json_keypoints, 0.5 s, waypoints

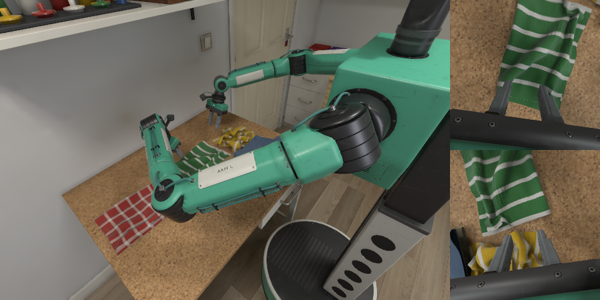R 702 12 910, 1 34 -94, 100 -5 -1, 38. L 688 271 902, 5 -35 -94, -98 -17 1, 41. Base. Camera 14 655 1555, 52 -54 -66, -75 -66 -4
{"right": {"points": [700.3, -28.8, 1022.5, 672.5, 13.5, 909.8, 730.8, 10.5, 909.5]}, "left": {"points": [682.6, 312.5, 1014.6, 658.4, 265.8, 902.5, 718.4, 276.3, 901.7]}, "base": [0.0, 0.0, 0.000]}

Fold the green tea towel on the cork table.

{"right": {"points": [759.8, 26.9, 969.2, 726.0, 65.0, 856.3, 787.2, 69.6, 856.2]}, "left": {"points": [731.1, 347.3, 972.2, 702.9, 303.5, 859.9, 763.6, 308.9, 859.1]}, "base": [-0.1, 0.0, 0.000]}
